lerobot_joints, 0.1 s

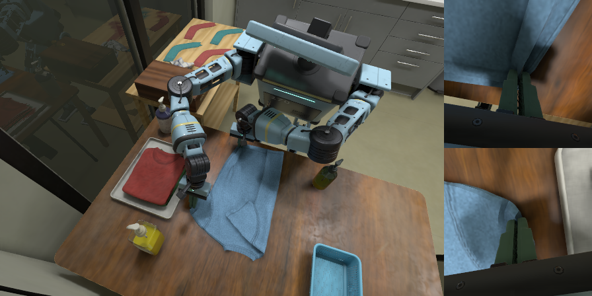R joints 121 32 -101 79 -104 64 -136, 674 -200 17, 33 4 -94, 13 -99 1, 2. L joints 126 -13 -104 98 91 -75 118, 318 -142 16, 0 -1 -100, 13 -99 1, 4. Torso joints 308. Base. Camera 924 11 871, -53 -22 -82, -43 90 4
{"right_j1.pos": 121.3, "right_j2.pos": 32.4, "right_j3.pos": -100.6, "right_j4.pos": 79.0, "right_j5.pos": -103.6, "right_j6.pos": 63.6, "right_j7.pos": -136.0, "right_grip.pos": 2, "left_j1.pos": 126.3, "left_j2.pos": -13.0, "left_j3.pos": -103.7, "left_j4.pos": 98.3, "left_j5.pos": 90.6, "left_j6.pos": -74.7, "left_j7.pos": 118.4, "left_grip.pos": 4, "t1.pos": 308.3, "forward.pos": 0.0, "left.pos": 0.0, "turn_left.pos": 0.0}

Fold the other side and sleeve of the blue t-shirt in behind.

{"right_j1.pos": 122.4, "right_j2.pos": 32.5, "right_j3.pos": -100.1, "right_j4.pos": 79.4, "right_j5.pos": -102.8, "right_j6.pos": 64.9, "right_j7.pos": -136.2, "right_grip.pos": 0, "left_j1.pos": 126.5, "left_j2.pos": -13.0, "left_j3.pos": -103.3, "left_j4.pos": 98.5, "left_j5.pos": 90.9, "left_j6.pos": -75.1, "left_j7.pos": 118.4, "left_grip.pos": 5, "t1.pos": 308.2, "forward.pos": 0.0, "left.pos": 0.0, "turn_left.pos": 0.0}
